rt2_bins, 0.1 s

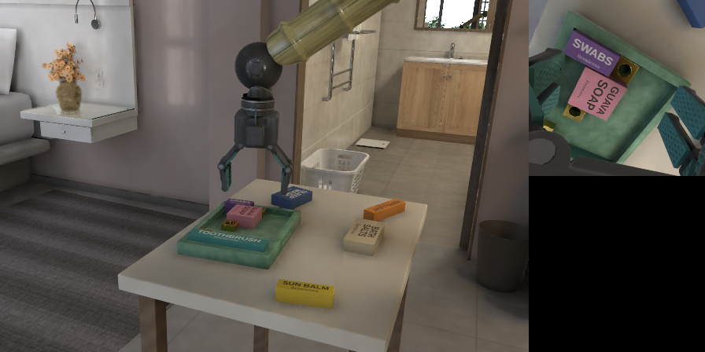R 871 -169 76, 1 0 -100, -94 -35 0, 100. Camera 464 686 394, 39 -87 -30, -91 -42 3

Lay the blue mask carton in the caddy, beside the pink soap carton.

0 126 115 128 128 128 150 27
